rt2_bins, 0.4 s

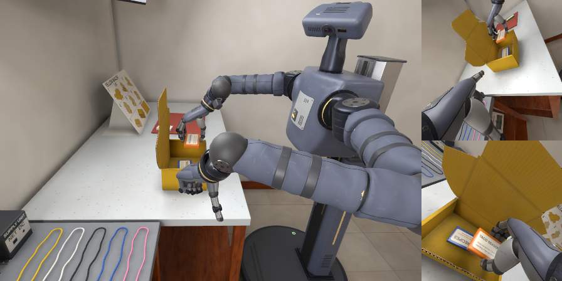R 513 -35 928, 0 -1 -100, 100 -1 0, 53, tips 15 12 124, 21 80 126, 4 80 125, -12 80 122, -27 75 109. L 480 337 935, 2 -3 -100, -54 84 -4, 96, tips 17 31 114, 27 -146 94, 5 -40 64, -9 -38 59, -21 -38 54. Base. Camera 488 813 1326, -5 -90 -43, -100 4 4

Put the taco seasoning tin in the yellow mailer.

0 128 157 128 128 129 146 155 128 128 128 128 128 128 128 128 128 128 128 128 128 128 128 128 128 128 128 128 128 0 128 128 128 128 128 128 128 128 128 128 128 128 128 128 128 128 128 128
